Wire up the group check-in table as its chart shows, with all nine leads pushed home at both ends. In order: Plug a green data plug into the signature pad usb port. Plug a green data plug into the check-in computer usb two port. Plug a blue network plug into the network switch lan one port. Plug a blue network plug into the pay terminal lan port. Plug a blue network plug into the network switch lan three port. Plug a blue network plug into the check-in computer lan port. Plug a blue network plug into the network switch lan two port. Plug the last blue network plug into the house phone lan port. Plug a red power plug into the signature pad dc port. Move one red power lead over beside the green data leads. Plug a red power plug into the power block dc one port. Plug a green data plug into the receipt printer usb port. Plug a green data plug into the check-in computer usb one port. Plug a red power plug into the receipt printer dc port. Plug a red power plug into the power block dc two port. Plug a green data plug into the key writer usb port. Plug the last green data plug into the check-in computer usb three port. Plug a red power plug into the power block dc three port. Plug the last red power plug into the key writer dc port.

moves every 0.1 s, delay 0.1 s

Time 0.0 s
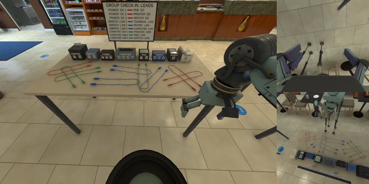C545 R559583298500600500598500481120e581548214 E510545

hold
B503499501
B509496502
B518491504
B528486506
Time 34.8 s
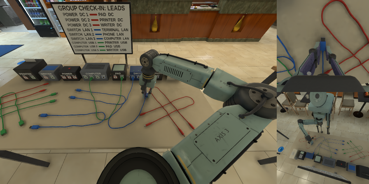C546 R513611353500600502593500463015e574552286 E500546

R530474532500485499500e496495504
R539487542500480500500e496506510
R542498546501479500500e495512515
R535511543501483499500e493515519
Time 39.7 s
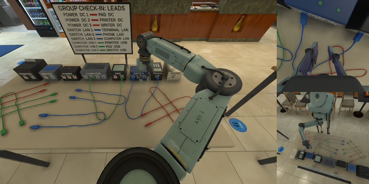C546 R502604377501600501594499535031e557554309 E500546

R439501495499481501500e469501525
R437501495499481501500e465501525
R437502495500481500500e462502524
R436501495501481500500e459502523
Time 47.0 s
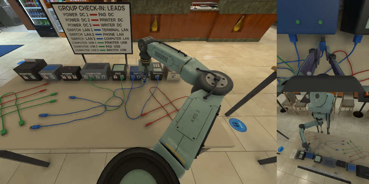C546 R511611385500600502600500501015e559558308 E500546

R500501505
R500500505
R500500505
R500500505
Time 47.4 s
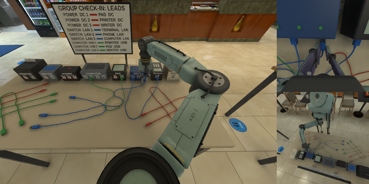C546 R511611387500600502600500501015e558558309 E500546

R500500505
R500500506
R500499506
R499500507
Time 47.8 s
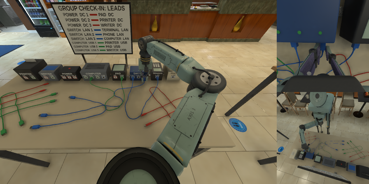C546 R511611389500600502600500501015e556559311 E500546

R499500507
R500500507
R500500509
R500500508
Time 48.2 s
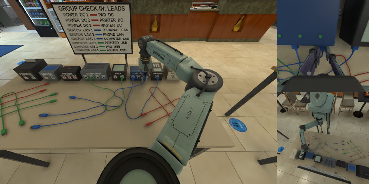C546 R511611391500600501600500501015e555559312 E500546

hold
R500500504e501496498
R500500502
R500500500
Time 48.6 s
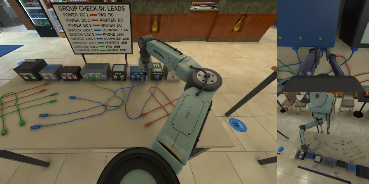C546 R511611391500600501600500501015e555558312 E500546

hold
hold
R500500501501500501516
hold
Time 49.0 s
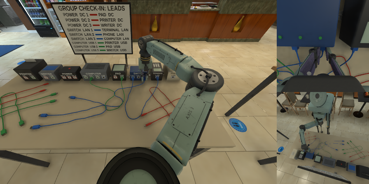C546 R511611391500600502600500501015e555558312 E500546

R500500500
hold
hold
hold
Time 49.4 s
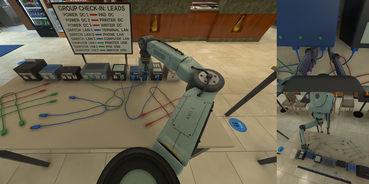C546 R511611391499600503600500501031e556559311 E500546

R500495496
R500484487498500500500
R494479477497498500500
R480485469498493500500e506490491
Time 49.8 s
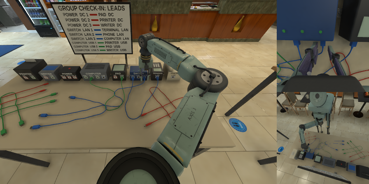C546 R510605386499600501600501503031e557556309 E500546

R464495469499488499500e500492497
R451499476500483499500e489496508
R442501482499480500500e479498517
R440502486499480501500e474501521
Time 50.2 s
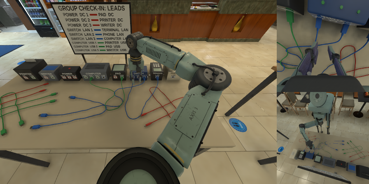C546 R493604375500600501597499523031e556553309 E500546

R441501487500480501500e471502522
R441501486500480500500e468501521
R442501486500480500500e465501521
R441502486500479500500e462501520
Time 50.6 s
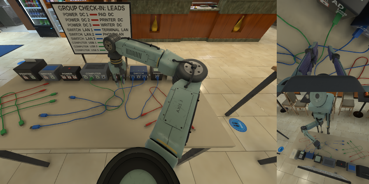C546 R463604369500600500584499555031e539554321 E500546

R442502486500480501500e461502518
R442501486500481501500e457503517
R442501486500480500500e456502514
R441501486500479500500e452502512
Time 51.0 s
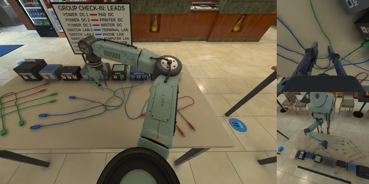C546 R441605364500600500566500575031e526554327 E500546

R442501486500480501500e453503509
R441501486500480501500e450502506
R443501487500481501500
R447501487501482500500
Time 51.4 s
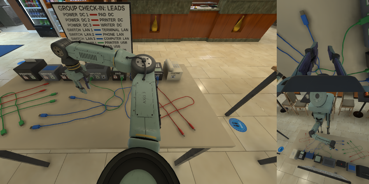C546 R415605358500600500540500592031e503555332 E500546

R455501489501484500500
R466501492500488501500e470500496
R479501496500493501500e481499497
R490499498501497501500
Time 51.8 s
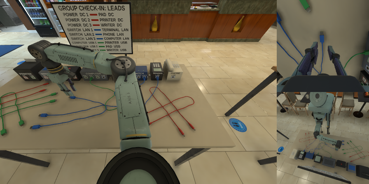C546 R397606354500600499520501598031e484557331 E500546

hold
hold
hold
hold
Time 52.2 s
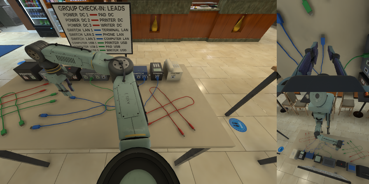C546 R395606353500600500518500598031e482557331 E500546

R500515500500499500500
R500528501500498500500
R500529501500498500500
R500521500
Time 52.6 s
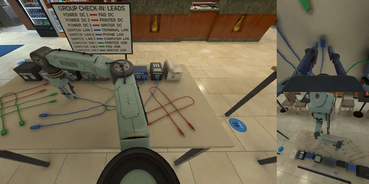C546 R395614354500600500516500599031e483560332 E500546

R500511499
hold
hold
R501500500500500500469
hold
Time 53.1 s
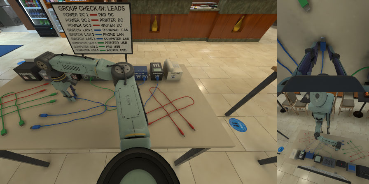C546 R395618353500600500516500599031e483564333 E500546

R500500501
hold
hold
hold
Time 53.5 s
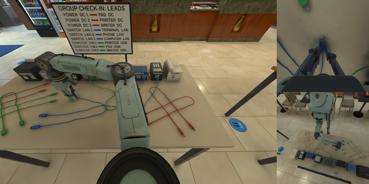C546 R395618354500600500516500599016e483564333 E500546

hold
hold
hold
hold
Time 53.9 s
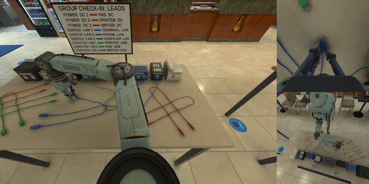C546 R395618354500600500516500599015e483564333 E500546

R500483500500500501500e502489498
R503467501500503503500e506482498
R516465507500517502500e515482499
R530473514500531501500e524483500
